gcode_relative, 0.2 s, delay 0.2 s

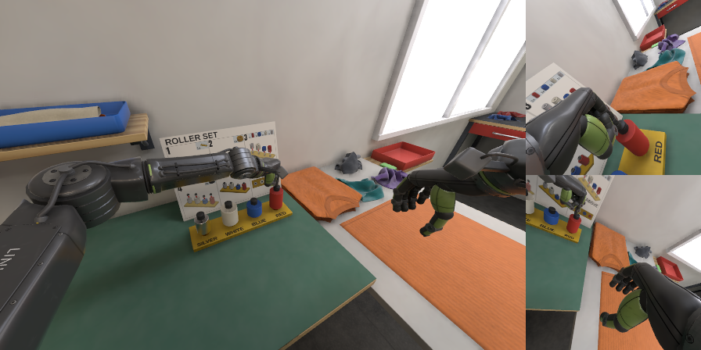R 379 -300 231, -1 0 -100, 100 9 -1, 49, tips 14 15 124, 21 79 125, 4 79 125, -13 80 122, -28 81 110. L 643 -44 134, 26 -22 -94, -84 43 -33, 0, tips 21 -44 80, 18 -42 122, 6 -44 75, -10 -41 66, -23 -38 60. Base. Head 0 32. Camera 111 -1 495, 85 0 -52, 0 -100 0

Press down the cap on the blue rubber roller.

T1 G91 G1 X0.0 Y0.0 Z0.0 A0.0 B0.0 C0.0 S49.6
T2 G91 G1 X-0.4 Y1.3 Z3.9
T2 M100 (index) -1.9 -10.3 3.9
